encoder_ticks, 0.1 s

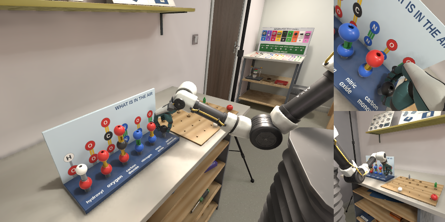R joints 27 2 85 -5 -75 9, 585 -259 66, 0 0 -100, 98 -17 0, 29, tips 15 23 124, 24 67 126, 6 67 125, -10 43 56, -22 42 51. Torso joints 402. Base. Camera 338 390 520, 29 -84 -46, -95 -32 -2
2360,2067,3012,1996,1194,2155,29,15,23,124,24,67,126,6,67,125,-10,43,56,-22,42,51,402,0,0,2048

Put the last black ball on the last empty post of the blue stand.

2357,2068,2999,1996,1208,2156,14,17,46,117,22,54,122,6,58,122,-10,43,56,-21,41,52,402,0,0,2048
